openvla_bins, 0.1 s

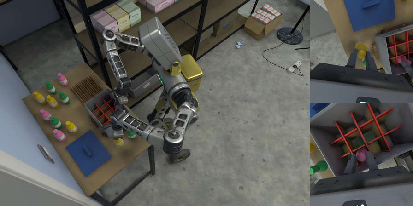R -236 22 1363, -31 64 71, -45 -75 48, 30. L -212 180 1194, -19 55 81, -19 -83 52, 25. Base. Camera 1295, -2 -53 -85

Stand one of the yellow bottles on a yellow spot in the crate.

126 122 120 128 128 128 69 126 114 123 128 128 128 47 128 128 128
